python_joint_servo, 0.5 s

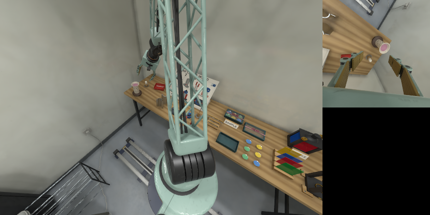R joints 42 30 122 85 17 -57, 669 -443 1044, 51 -7 -86, 79 42 44, 104. Torso joints 159. Camera 28 148 1586, 40 -52 -75, -79 -61 0
arm.servo_j([0.731, 0.524, 2.126, 1.487, 0.292, -0.987])
arm.gripper.move(0.104)
torso.move(0.159)

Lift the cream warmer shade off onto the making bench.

arm.servo_j([0.738, 0.624, 2.165, 1.974, 0.450, -0.430])
